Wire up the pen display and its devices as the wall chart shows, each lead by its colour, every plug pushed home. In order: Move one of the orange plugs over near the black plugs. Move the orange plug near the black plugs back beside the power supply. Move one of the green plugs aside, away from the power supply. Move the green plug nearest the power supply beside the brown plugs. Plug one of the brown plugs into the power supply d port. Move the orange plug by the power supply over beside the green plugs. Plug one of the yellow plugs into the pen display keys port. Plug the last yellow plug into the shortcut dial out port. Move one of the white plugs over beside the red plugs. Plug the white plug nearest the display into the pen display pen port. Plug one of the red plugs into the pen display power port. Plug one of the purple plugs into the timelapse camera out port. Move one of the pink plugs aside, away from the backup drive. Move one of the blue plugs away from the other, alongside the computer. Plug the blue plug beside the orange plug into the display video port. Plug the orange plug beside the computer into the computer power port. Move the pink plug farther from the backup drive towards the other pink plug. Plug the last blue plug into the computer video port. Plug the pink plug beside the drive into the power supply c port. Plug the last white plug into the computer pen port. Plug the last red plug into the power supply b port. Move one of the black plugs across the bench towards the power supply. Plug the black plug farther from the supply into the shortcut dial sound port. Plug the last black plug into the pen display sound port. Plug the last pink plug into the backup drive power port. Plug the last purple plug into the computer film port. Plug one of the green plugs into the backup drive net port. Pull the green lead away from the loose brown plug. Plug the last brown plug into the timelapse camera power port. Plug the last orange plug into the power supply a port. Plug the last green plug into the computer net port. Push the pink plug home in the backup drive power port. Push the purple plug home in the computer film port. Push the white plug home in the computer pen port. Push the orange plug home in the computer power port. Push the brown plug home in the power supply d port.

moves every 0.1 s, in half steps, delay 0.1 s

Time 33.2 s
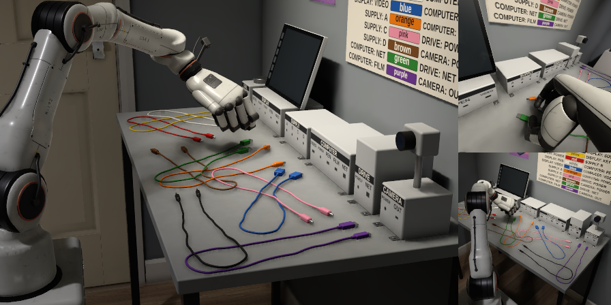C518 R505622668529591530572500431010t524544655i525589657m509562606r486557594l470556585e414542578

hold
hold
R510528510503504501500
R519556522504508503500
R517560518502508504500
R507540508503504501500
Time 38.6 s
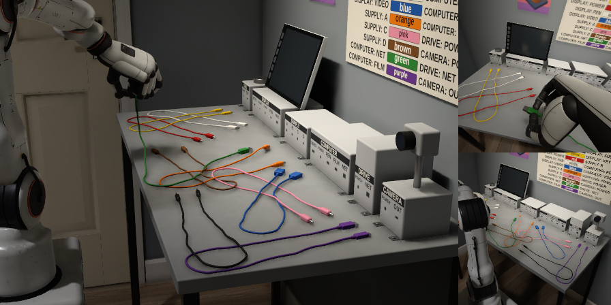C518 R435605671495591542600502510001t525550654i526581656m509564589r486561580l469560572e392527538

R491584564501500502500
R493580567
R496570564503502501500
R497562558
R500546546
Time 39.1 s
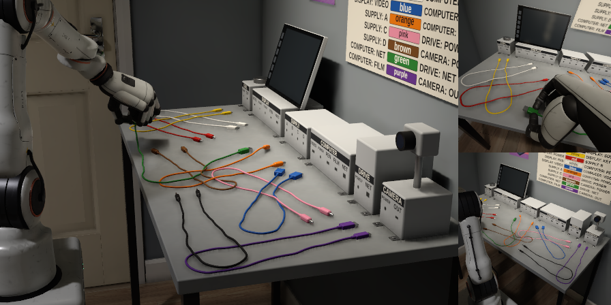C518 R432626688494591541600503510001t525550654i526581656m509564589r486561580l469560572e394531560

R500534534502502499500
R501522522
R499518514t504519491i503483490
Rt503514494i502487493m500501499r499501498l500500499
Rt503510496i502491496m500501498l500501498
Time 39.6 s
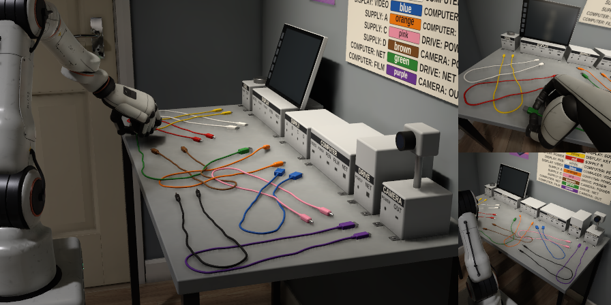C518 R432634695494591542600502509001t525550654i526581656m509564589r486561580l469560572e395534568

Rt503509496i502492496m500500499l500500499
Rr500501500
Rt502509496i501492496m500499501l501499501
hold
Rt501505498i501496498
